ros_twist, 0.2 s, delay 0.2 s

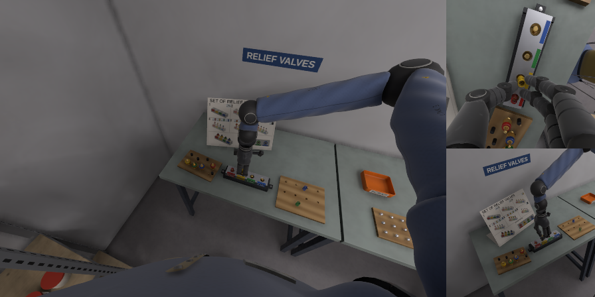R 613 -36 92, 1 0 -100, -100 2 -1, 5, tips 0 -15 176, 15 16 178, -15 9 177. Base. Camera 135 6 827, 63 8 -77, 12 -99 0

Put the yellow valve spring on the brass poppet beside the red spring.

twist: {linear: {x: 0.001, y: 0.004, z: -0.001}, angular: {x: -0.01, y: 0.02, z: -0.01}}
gripper: {position: 0.000}
thumb: {thumb_x: 0.000, thumb_y: 0.000, thumb_z: 0.000}
index: {index_x: 0.000, index_y: 0.000, index_z: 0.000}
middle: {middle_x: 0.000, middle_y: 0.000, middle_z: 0.000}
cmd_vel: {linear: {x: 0.000, y: 0.000}, angular: {z: 0.00}}
